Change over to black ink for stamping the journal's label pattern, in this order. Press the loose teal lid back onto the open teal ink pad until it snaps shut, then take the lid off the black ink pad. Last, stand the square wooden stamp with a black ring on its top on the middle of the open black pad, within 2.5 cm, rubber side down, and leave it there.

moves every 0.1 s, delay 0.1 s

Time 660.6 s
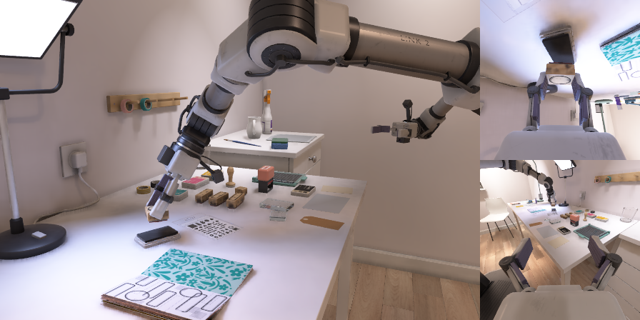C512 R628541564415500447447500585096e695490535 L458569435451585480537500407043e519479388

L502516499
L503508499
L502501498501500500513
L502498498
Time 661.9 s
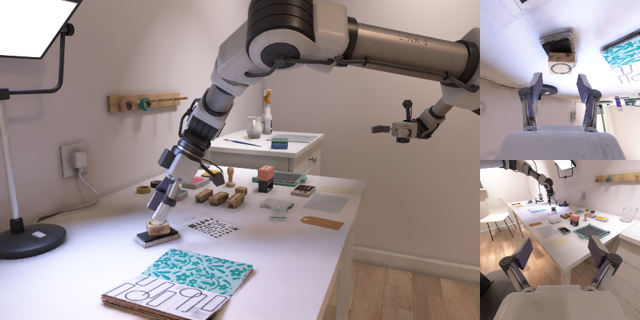C512 R628541564415500447447500585096e695490535 L460562437452585481537500407065e519478385

L525461527499500500518
L526465529
L524470527500500500508
L519476520
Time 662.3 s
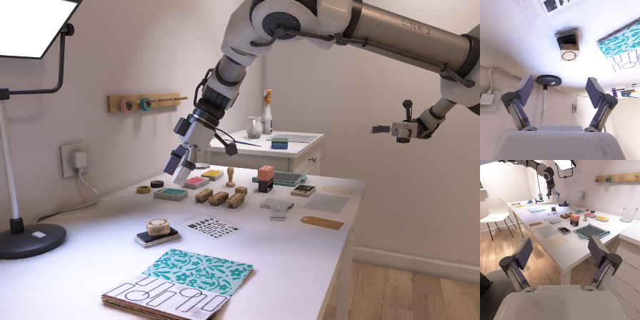C512 R628541564415500447447500585096e695490535 L468547448451585480537499407094e523463394

L514483514
L508491507
hold
L501498499
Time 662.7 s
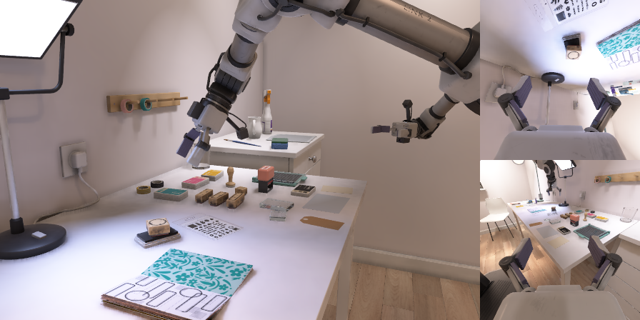C512 R628541564415500447447500585096e695490535 L473542453451585480537500407096e524458398

hold
hold
hold
hold
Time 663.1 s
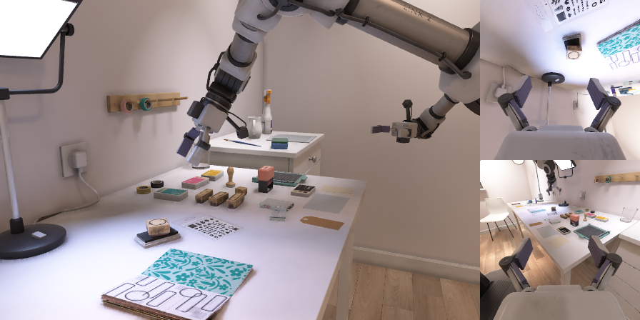C512 R628541564415500447447500585096e695490535 L473542453451585480537500407096e524458398

hold
hold
hold
hold
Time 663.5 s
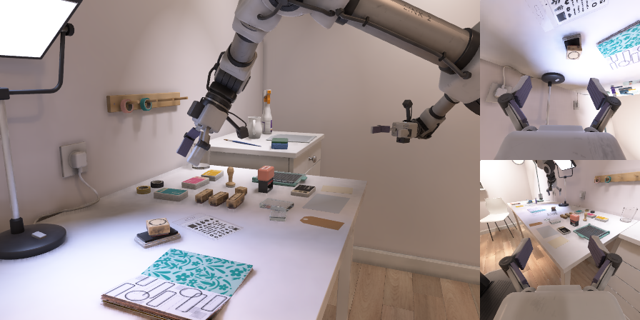C512 R628541564415500447447500585096e695490535 L473542453451585480537500407096e524458398

hold
hold
hold
hold
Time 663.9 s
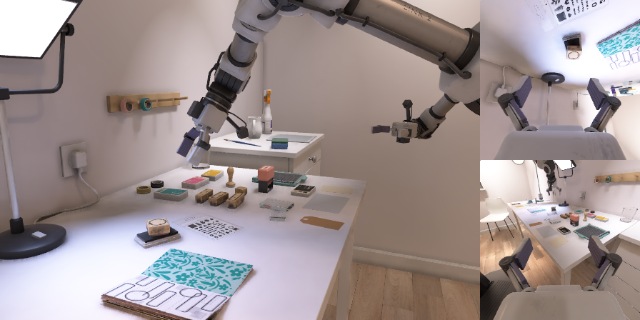C512 R628541564415500447447500585096e695490535 L473542453451585480537500407096e524458398

done
